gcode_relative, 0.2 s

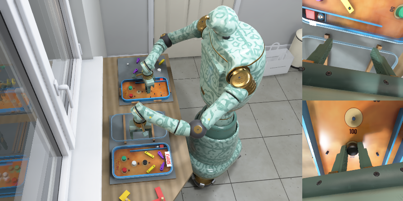R 454 -167 27, 1 1 -100, 13 -99 0, 22. L 578 217 90, -1 0 -100, 99 -14 -1, 84. Base. Camera 735 1130 1425, -15 -65 -75, -97 23 0

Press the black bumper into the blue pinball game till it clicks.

T1 G91 G1 X-0.1 Y-0.2 Z7.5 A0.0 B0.0 C0.0 S32.5
